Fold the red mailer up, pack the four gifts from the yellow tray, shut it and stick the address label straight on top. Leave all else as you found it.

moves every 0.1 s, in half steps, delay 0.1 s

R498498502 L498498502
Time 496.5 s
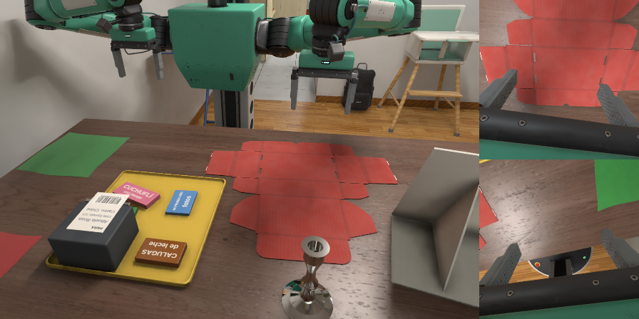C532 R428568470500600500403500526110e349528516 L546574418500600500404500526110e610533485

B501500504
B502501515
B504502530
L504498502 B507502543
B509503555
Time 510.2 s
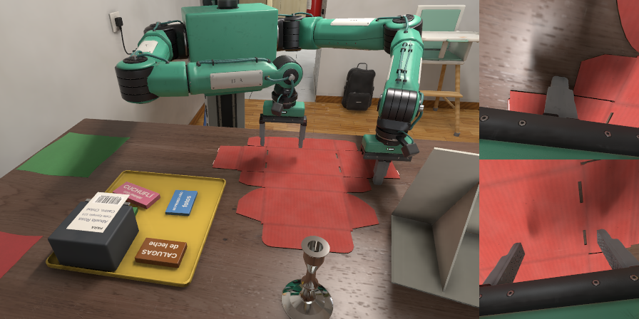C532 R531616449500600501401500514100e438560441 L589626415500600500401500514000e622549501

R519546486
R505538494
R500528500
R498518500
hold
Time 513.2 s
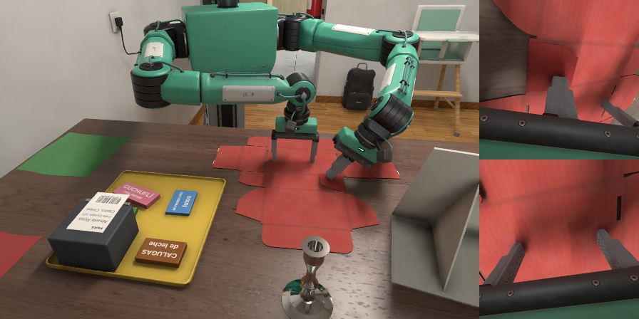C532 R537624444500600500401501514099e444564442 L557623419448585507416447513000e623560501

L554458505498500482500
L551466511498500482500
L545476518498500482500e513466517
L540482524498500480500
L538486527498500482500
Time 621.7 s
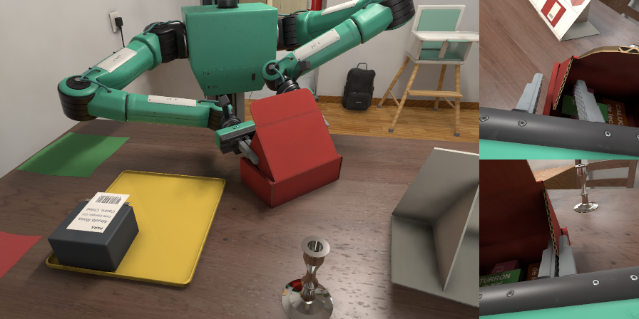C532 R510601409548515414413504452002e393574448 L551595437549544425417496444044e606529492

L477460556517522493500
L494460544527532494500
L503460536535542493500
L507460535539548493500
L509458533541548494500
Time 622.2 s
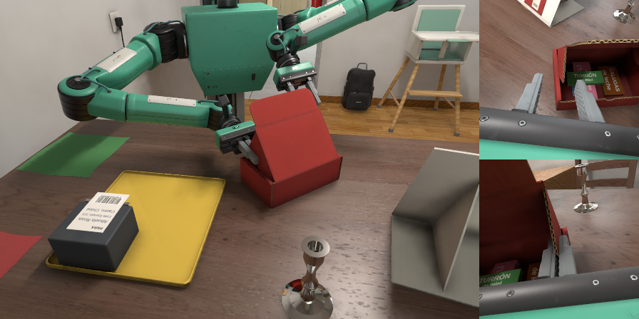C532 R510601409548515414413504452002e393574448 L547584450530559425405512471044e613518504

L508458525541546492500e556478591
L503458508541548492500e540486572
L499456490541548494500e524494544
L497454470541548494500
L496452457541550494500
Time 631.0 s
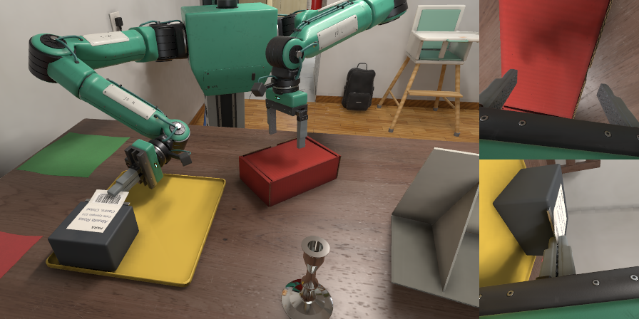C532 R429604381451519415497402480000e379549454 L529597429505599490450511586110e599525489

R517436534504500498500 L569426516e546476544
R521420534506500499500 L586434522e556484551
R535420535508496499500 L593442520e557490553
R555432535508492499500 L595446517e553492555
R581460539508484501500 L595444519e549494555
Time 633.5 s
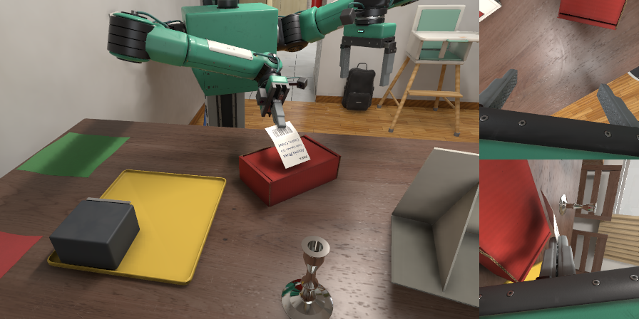C532 R525588425512541410522410462000e436536444 L575564438505599491450511586110e626517520

hold
R496498502
hold
hold
R496514502
R496528504
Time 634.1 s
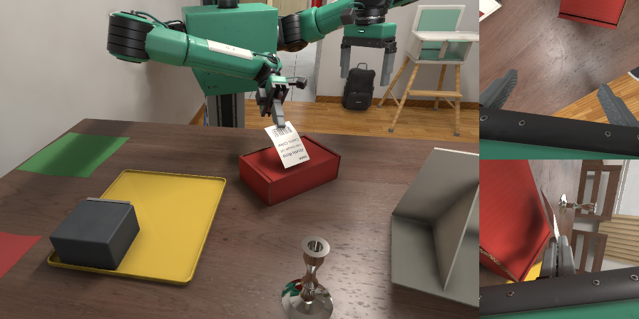C532 R525588425512541410522410462000e435536444 L575564438505599491450511586110e626517520

R495530506
R493526509
R493524511
R493522511
R493524511
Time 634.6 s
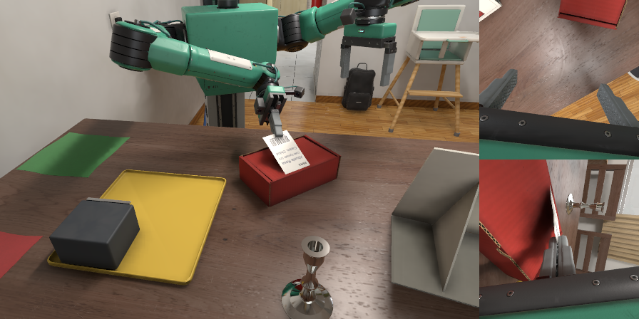C532 R523595426512541410522410462000e436541443 L575564438505599491450511586110e626517520

R493524509
R493522509
R493520507
R495512506
hold
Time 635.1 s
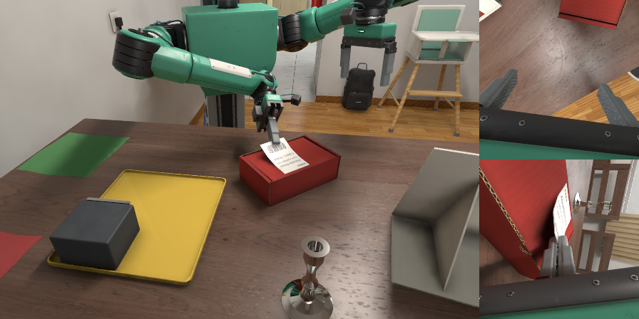C532 R522602428512541410522410462000e437545442 L575564438505599491450511586110e626517520

hold
hold
R498498502500498500512
hold
hold
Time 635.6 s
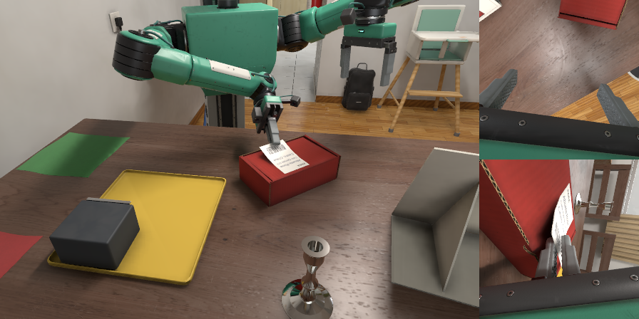C532 R522603429512541410522410462012e437545442 L575564438505599491450511586110e626517520

hold
R498496502e500496500
R498492502e504494502
R495490508e502494502
R488488519
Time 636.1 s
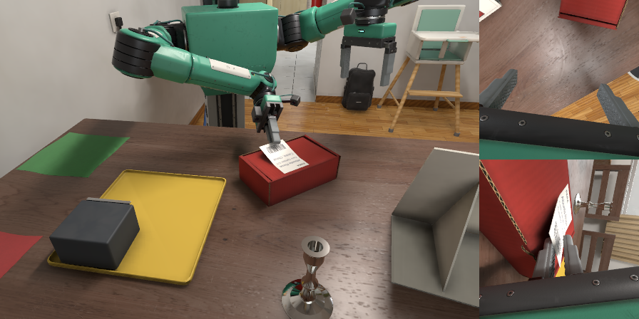C532 R522602429512541410522410462012e437544442 L575564438505599491450511586110e626517520

R479484532508500503500
R472482546521502510500
R476484540521502512500
R488492521
hold
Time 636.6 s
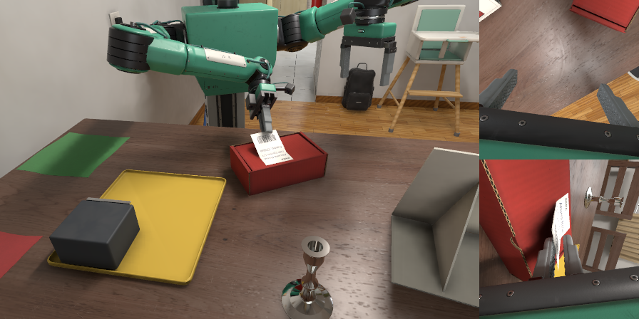C532 R517598438509552415527417452012e434542442 L575564438505599491450511586110e626517520

hold
R498500500500500500500
hold
R498498502
hold
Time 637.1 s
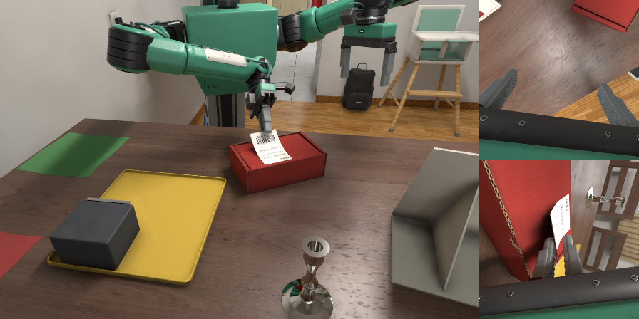C532 R517599437509552415528417452012e434541442 L575564438505599491450511586110e626517520

L484508497502502502460
L449532485505506507460
L420554475511508511460e463518438
L408560470513508513460e456524430
L410560472511510513460e456530432
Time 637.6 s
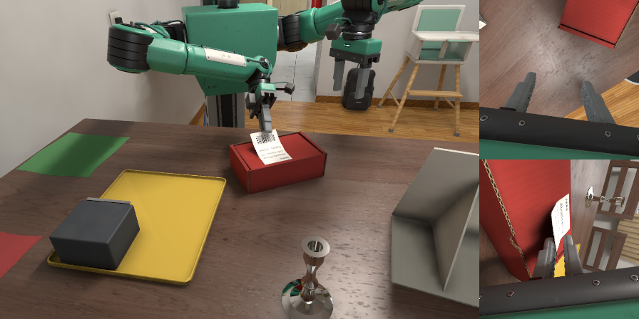C532 R517599438509552415528417452012e434541442 L563572433499600497454502589052e622519512

L412558472509510513460e454534434
L410558472511508515500e448540433
L412558472511508515500e447544437
L414560472511510513500e443548439
L418560475511508513500e441548442
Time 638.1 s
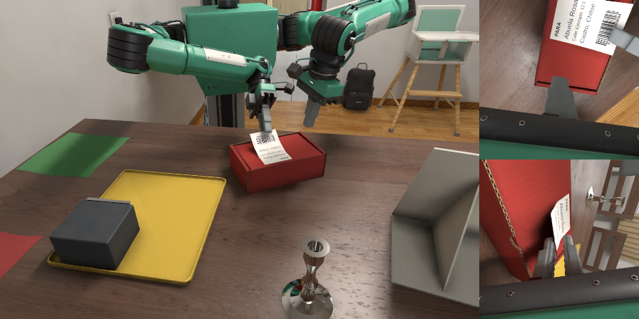C532 R517599438509552415528417452012e434542442 L539590425486599508463487592000e608529494

L430560480509506511500
L459560488503504506500
L484554497
L498538502
R500498504 L500524502
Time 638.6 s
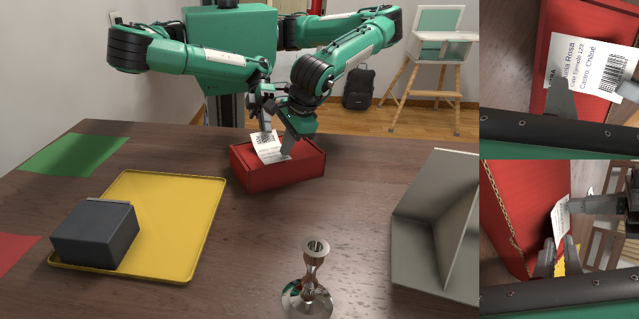C532 R517599438509552415528417452012e434541442 L526606421480597515467479592000e598540484

R499500512 L500510502
R496504518
R496504520
R496502524e510498501
R496500528e516488503
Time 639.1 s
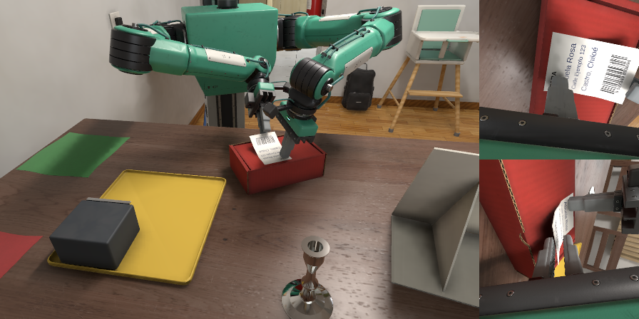C532 R516599441509552415527417452012e436542442 L526607421480597514467480592000e598542484

R495496530e518474506
R495492538e525460510
R495490538e527462512
Re513478507
R497498506
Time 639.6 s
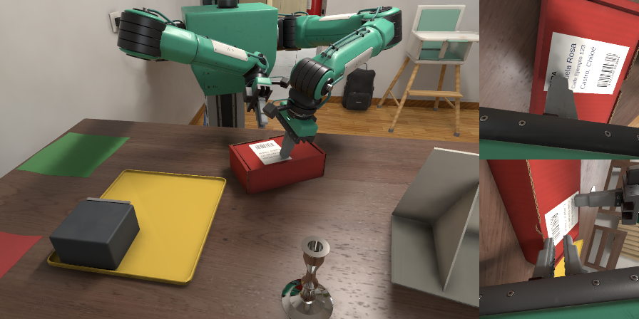C532 R515598450509552415528417452012e442535444 L526607421480597514467480592000e598541484

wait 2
R500498500
hold
R500498500
hold
R500498500
hold
R500500500
hold
R497498492508508505500e500486504 L500502502
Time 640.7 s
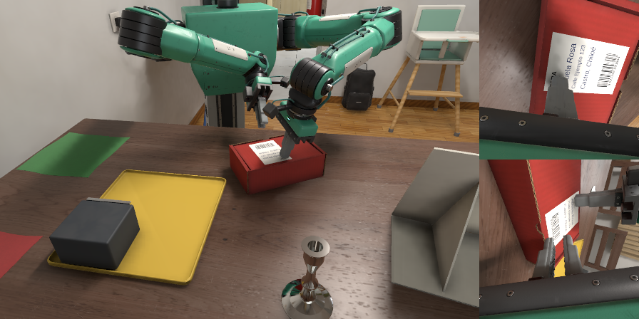C532 R515598450509552415528417452012e442534445 L526607421480597514467480592000e598541484

R496498480519518510500e497470508 L498492502
R497498472525522510500e491478505 L508466505e501482506
R497500470525522510500 L521438508e513468515
R501512466519514508500 L543430518496500498500e530464527
R509526463512506505500 L562440530495500493500e547464540
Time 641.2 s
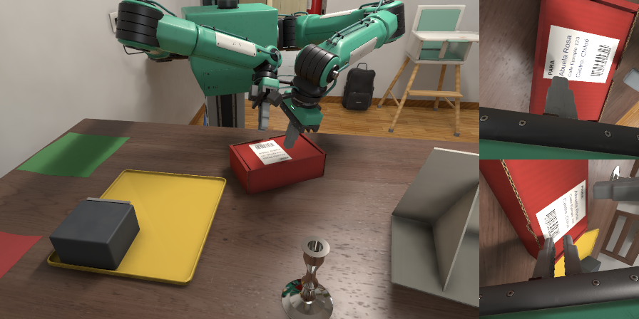C532 R515599443491567426524430433012e441530446 L530598422480597514467480592000e600537486

R508532475506502503500 L569448536495502493500
R505532492 L571450538495502493500
R500520500 L571450538493500493500
R498508502 L569450538493500491500e546474552
R498494502 L571452536495500491500e541474554
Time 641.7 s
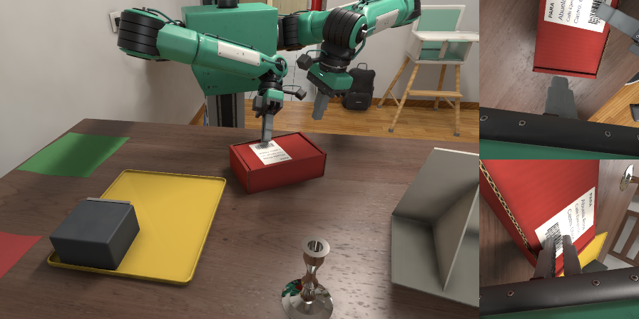C532 R516605438489570429524433430010e442534445 L549584432486599507467489594000e614529499

R498476500 L569454534495502493500e539480554
R506474480 L546466526496502496500
R514484457 L515484511
R512500457
R507512470
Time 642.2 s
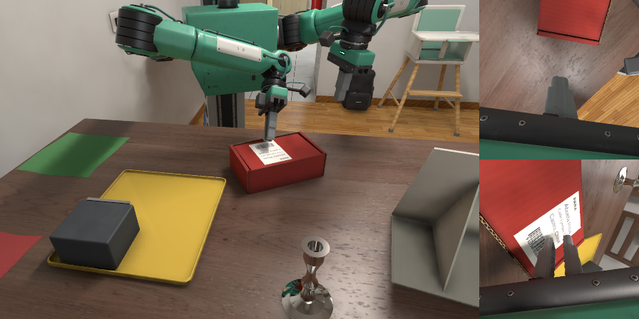C532 R518601432488570430525433430012e441533445 L562576438490599504467493594000e623524511

R503518488
R502520498
R500514502
hold
R498496500
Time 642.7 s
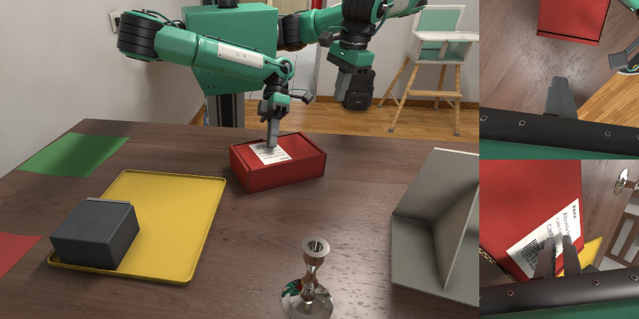C532 R519604429489569429524433430010e441535444 L562576438491599504467493594000e623524511

R498480500
R498476502e498484504
hold
hold
hold
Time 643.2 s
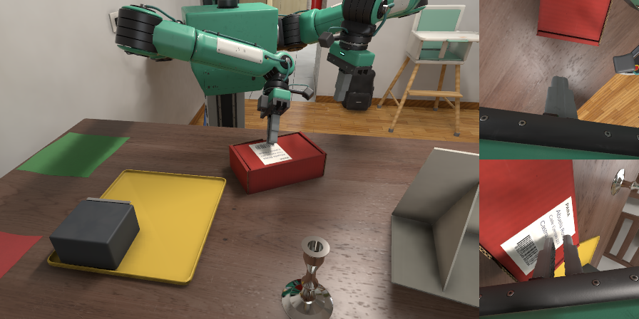C532 R519601429489570429525433430012e441533445 L562576438491599504467493594000e623524511

hold
hold
hold
R496498504 L496498502
hold
L496498502
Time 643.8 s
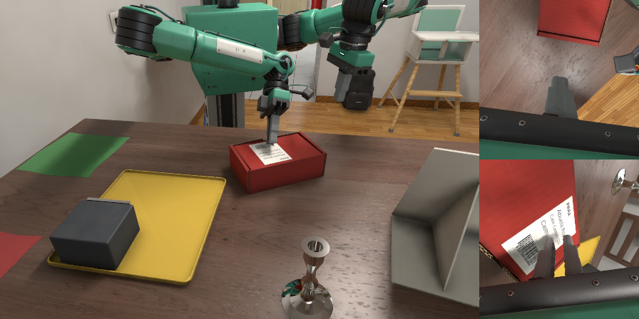C532 R519601430489570429525433430012e441533445 L562576438491599504467493594000e623524511

hold
hold
R491466507500500500540 L498498502500500500540
R479434514500500500540 L498498502500500500540
R458430516500500500540 L498496504500500498540
R440446515500500500523 L498498504500500498533
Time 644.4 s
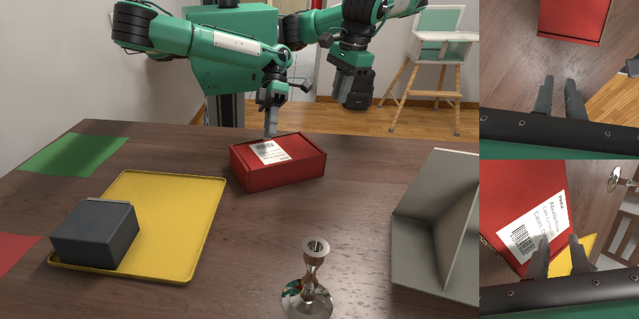C532 R517594431489570429525433430037e438529446 L561576437490599504467493594027e623524510

R433452512
R431454510e430472514 L498498500
R431456510e428472516
R435460510e434480516
R459474506
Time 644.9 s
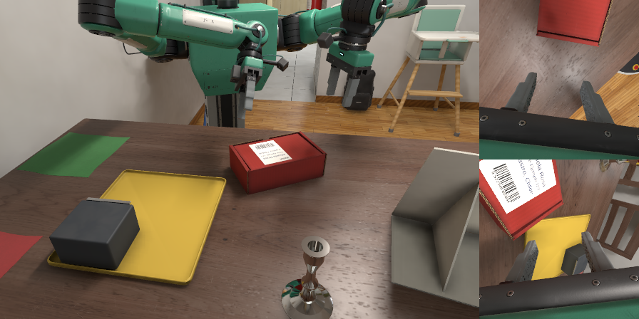C532 R500581434489570429525433430060e419521449 L561576438491600504467493594060e623524510

R486490503
hold
hold
hold
hold
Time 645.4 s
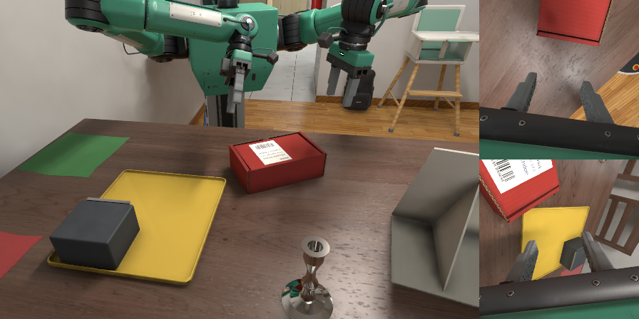C532 R495578435489570429525433430060e413519450 L561576438491600504467493594060e623524510

hold
hold
hold
hold
hold
